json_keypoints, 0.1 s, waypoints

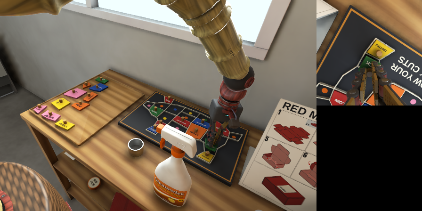R 703 -152 932, 0 0 -100, -74 67 1, 10. Base. Camera 216 -310 1450, 57 54 -63, 72 -69 6
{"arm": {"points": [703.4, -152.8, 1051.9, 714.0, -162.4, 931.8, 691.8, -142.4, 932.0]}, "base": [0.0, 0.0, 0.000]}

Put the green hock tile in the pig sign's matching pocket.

{"arm": {"points": [705.2, -153.9, 1044.2, 713.0, -160.6, 924.2, 698.1, -147.2, 924.2]}, "base": [-0.8, 0.5, 0.000]}
